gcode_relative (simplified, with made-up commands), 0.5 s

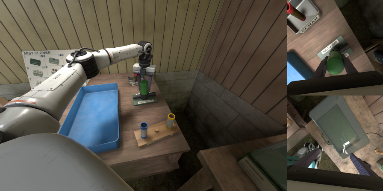R 331 -386 1183, 0 0 -100, 0 -100 0, 128. L 593 360 947, 0 0 -100, 32 -95 0, 54. Base. Head 35 38. Camera 139 49 1322, 64 45 -62, 57 -82 0

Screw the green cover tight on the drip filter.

T2 G91 G1 X0.1 Y-0.2 Z5.9 A0.0 B0.0 C-0.2 S74.3
